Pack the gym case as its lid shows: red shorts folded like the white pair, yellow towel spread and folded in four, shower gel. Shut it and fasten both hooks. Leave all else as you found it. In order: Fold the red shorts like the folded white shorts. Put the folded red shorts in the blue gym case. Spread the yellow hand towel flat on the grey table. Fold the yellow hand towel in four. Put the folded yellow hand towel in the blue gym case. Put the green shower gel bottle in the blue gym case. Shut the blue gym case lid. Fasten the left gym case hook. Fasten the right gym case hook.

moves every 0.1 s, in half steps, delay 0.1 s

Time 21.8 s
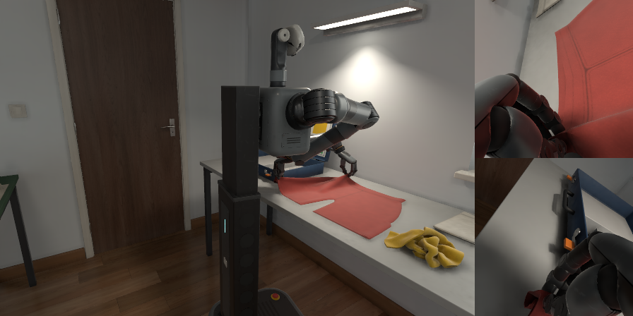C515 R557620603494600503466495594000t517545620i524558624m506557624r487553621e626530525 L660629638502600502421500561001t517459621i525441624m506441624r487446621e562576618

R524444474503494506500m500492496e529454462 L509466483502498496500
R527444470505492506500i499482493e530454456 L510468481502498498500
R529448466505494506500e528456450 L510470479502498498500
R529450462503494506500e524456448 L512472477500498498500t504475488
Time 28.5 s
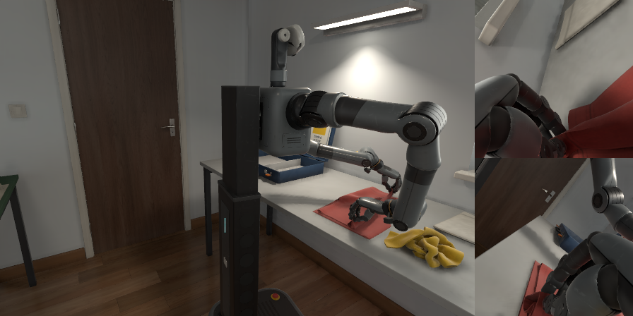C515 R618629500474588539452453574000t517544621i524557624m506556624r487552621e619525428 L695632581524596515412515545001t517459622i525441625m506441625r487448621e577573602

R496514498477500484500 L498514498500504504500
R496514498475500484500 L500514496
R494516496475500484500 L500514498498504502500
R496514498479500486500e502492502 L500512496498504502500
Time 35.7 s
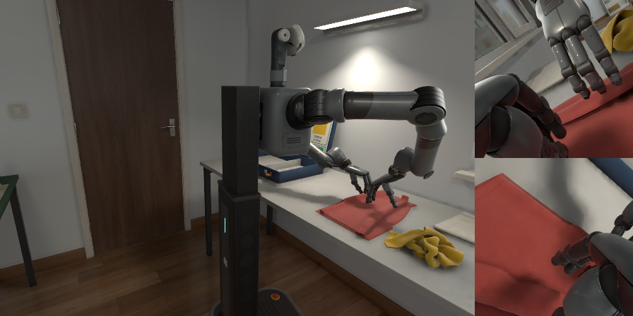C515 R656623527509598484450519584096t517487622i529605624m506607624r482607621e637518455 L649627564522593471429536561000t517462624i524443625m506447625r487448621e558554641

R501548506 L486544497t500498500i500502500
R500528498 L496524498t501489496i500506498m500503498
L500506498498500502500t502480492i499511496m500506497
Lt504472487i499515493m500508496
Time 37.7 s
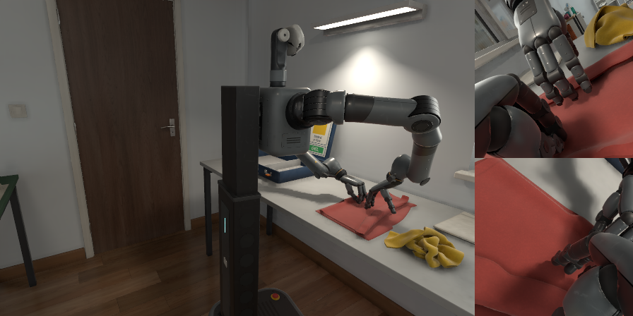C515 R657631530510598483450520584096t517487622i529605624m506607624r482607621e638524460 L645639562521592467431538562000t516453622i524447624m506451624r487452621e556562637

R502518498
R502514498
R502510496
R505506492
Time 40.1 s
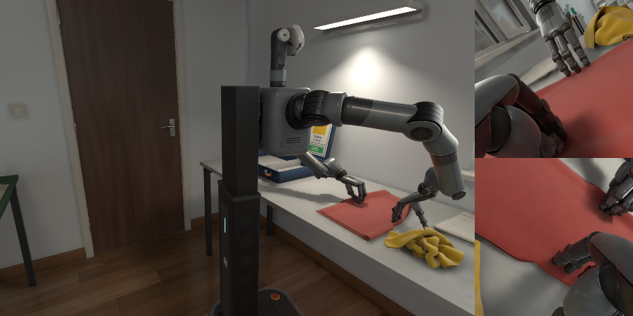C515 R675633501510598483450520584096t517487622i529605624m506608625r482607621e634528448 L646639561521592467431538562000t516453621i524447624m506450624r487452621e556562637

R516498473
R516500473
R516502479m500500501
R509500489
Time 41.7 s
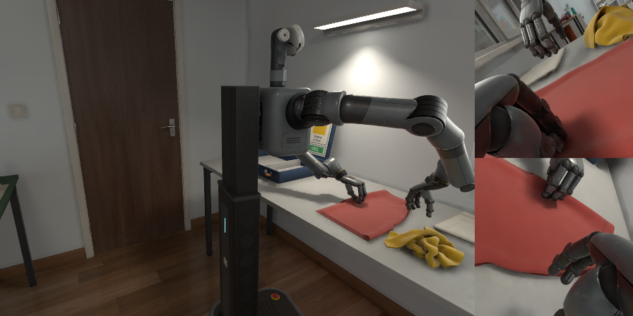C515 R683620506505599491482510598064t517507624i527587625m506587625r484587621e631523443 L646639561521592467431538562000t516453621i524447624m506450624r487452621e556562637

R512496553506530500500t500501500i500498500m500498500
R511496555504530500500t500510500i500495500m500495500r500499500
R511498555504530500500t500496500i500502500m500499500
R511498555504530500500
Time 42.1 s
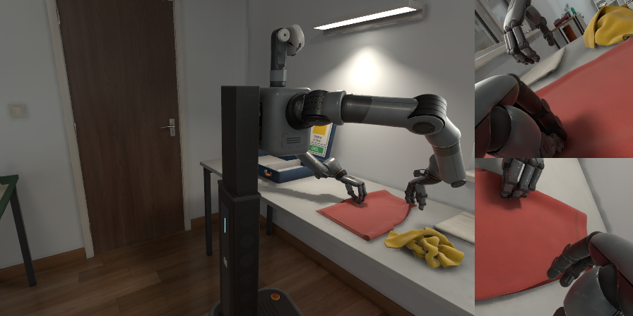C515 R686618519502600494508506599053t517514624i527583625m506584625r484585621e633522447 L646639561521592467431538562000t516453621i524447624m506450624r487452621e556562637

R512498553504530500500
R512496553504530498500
R512498553502530500500
R511498555502530500500
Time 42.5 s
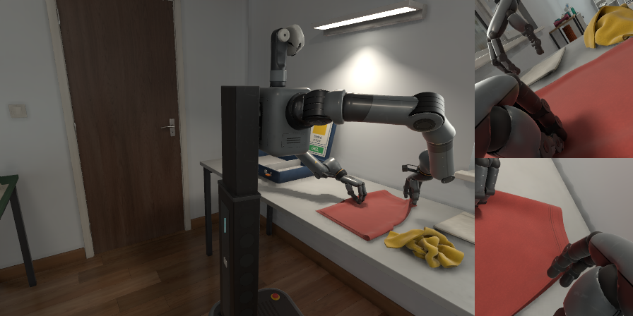C515 R688618531501600496531503595059t517509624i527584625m506585625r484585621e636520453 L646639561521592467431538562000t516453621i524447624m506450624r487452621e556562637

R511498555504530500500
R509498555504530500500
R512498553502530500500
R511498555502530500500
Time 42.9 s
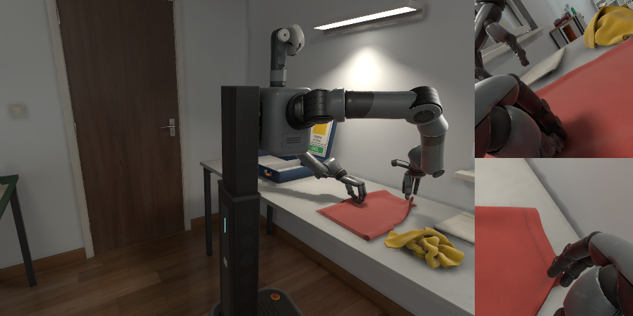C515 R690617541500600498550502587059t517509624i527584625m506585625r484585621e639517461 L646639561521592467431538562000t516453621i524447624m506450624r487452621e556562637

R511508557502532500500
R509518559500532500500
R509526561498530502500
R511528561496528502500
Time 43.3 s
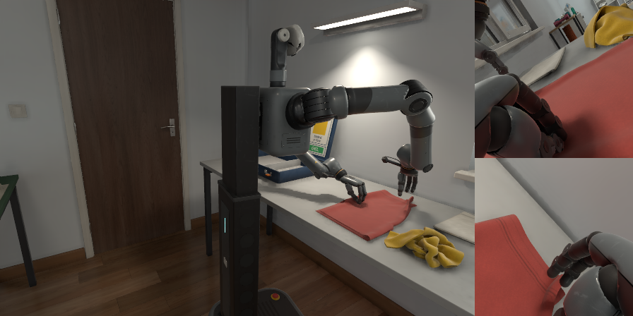C515 R693619554498600500569501573059t517509624i527584625m506585625r484585621e641512479 L646639561521592467431538562000t516453621i524447624m506450624r487452621e556562637

R508522553498522502500
R507516539498518500500
R506516527498516500500
R504518524496516502500 Le502500498
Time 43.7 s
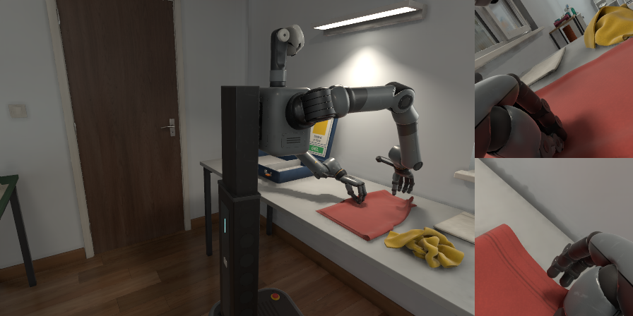C515 R695624565496600500580503560059t517509624i527584625m506585625r484585621e639513499 L645639561521592467431538562000t516453621i524447624m506450624r487452621e556562637

R507524537492520501500
R506532551492526501500
R504520545496522502500
R498514520
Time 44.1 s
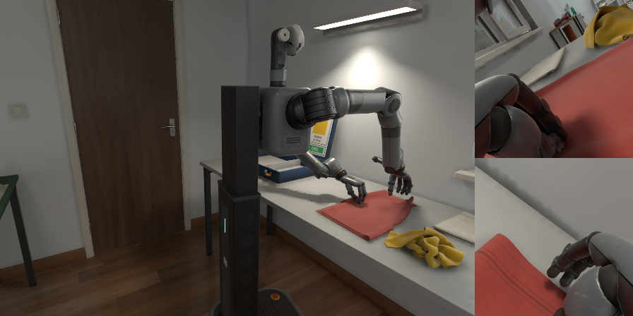C515 R696628573495600498588506547059t517509624i527584625m506585625r484585621e635517510 L646639561521592467431538562000t516453621i524447624m506450624r487452621e556562637

hold
hold
hold
L500508502
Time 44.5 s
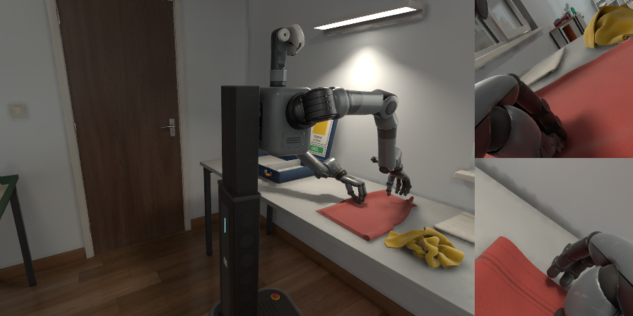C515 R696629574494600498589506545059t517509624i527584625m506585625r484585621e634519513 L646639561521592467431538562000t516453621i524447624m506450624r487452621e556562637

hold
R500502500
R502502500
hold
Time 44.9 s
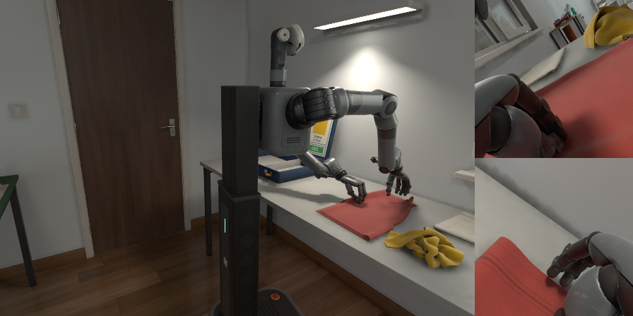C515 R696629574495600498589506545059t517509624i527584625m506585625r484585621e634519513 L646639561521592467431538562000t516453621i524447624m506450624r487452621e556562637

hold
R509514513498502500500e495528512
R518524522e489548515
R518530520498502500500e489558511
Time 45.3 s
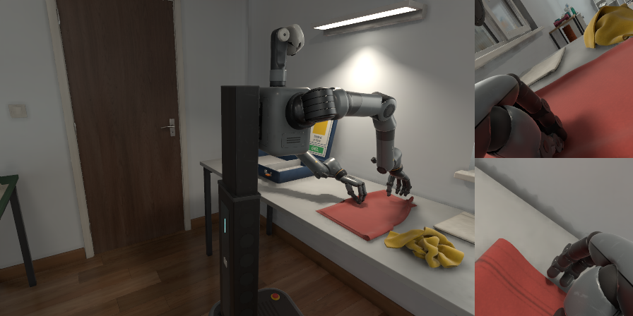C515 R698632576494600497589506545059t517509624i527584625m506585625r484585621e633525515 L646639561521592467431538562000t516453621i524447624m506450624r487452621e556562637

R515528513498502500500e492556501
R508524505e494542496
R504518500e496528496
R502510500
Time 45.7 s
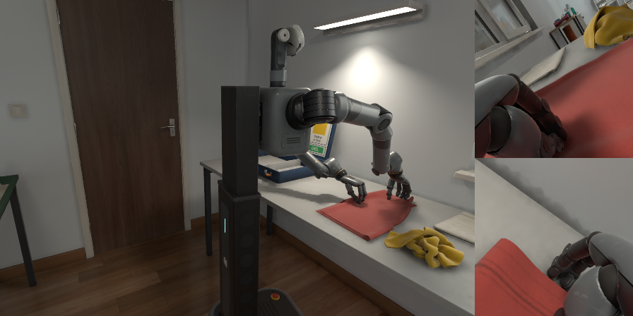C515 R700636578494600496590507544059t517509624i527584625m506584625r484585621e632533515 L646639561521592467431538562000t516453621i524447624m506450624r487452621e556562637

Ri500502500m500501500
hold
Rm500502500
Ri500504500 L502510500
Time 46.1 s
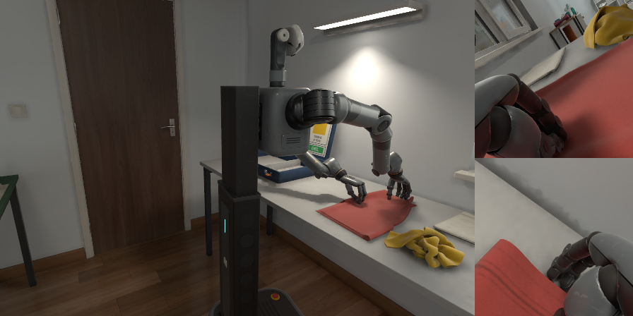C515 R700636578495600497590506544059t517509624i527583625m506585624r484585621e632534514 L646639561521592467431538562000t516453621i524447624m506450624r487452621e556562637

Rt500500499
R498510498t500501499i500501500m500499500r500498500 L500508502
R498510498t500502500i500498500r501494500
R496510496t500510500i499493500m500496500r501492500 L502510500
R494510496t501521498i499487499m500493499
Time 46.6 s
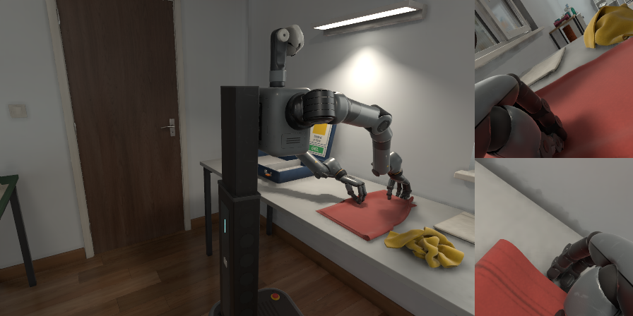C515 R700636578495600497590506544057t517510624i527582625m506584624r484582621e632534514 L646639561521592467431538562000t516453621i524447624m506450624r487452621e556562637

R492508495t501523497i499485498m500492499r500496500
R490508495t502526494i499482497m500489498r500495500 L500508502
R494508496t499494501i500503501m500499501r500499500
R496506498500500502500t500495501i500503501m500501501r500496500
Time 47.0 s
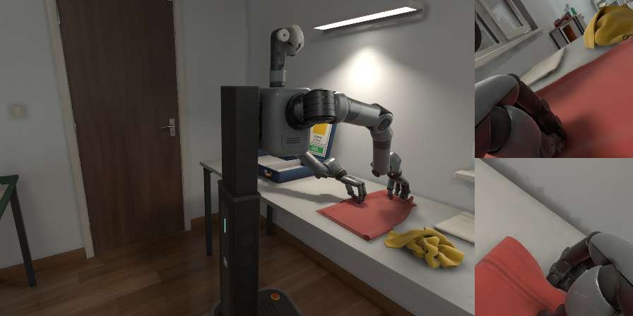C515 R698636577495600496590506544023t518531621i525567623m506574623r485575621e632533514 L646639561521592467431538562000t516453621i524447624m506450624r487452621e556562637

R496506498t499495502i500502501m500502501r500495500
R494510498t500498500i500499500m500499500r500496500 L500510500
R494510496t500498501i500500501
R492510495m500496501 L500508502
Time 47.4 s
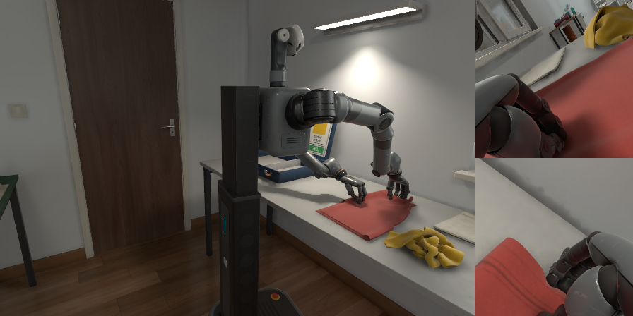C515 R698636577494600497590506544031t517526623i526571624m506575624r485571621e633532513 L646639561521592467431538562000t516453621i524447624m506450624r487452621e556562637

R492510495t500499501i500498500m500496500r500498500
R492510495m500495500 L502510500
R492510495t500503499i500496499m500499499r500495500
R492510497t501515496i499490498m500496499 L500508502
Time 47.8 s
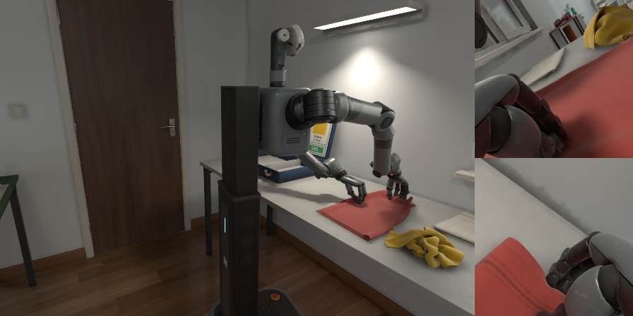C515 R697636577495600497590506544029t517526623i526570624m506571624r485570621e633531513 L646639561521592467431538562000t516453621i524447624m506451624r487452621e556562637

R492508497t502525492i499485496m500493498r500496500
R494508498t503528490i499484495m500492498
R494508498t503522491i499487496m500492498r500497500
R496508498t503518493i499488497m500494499r500496500
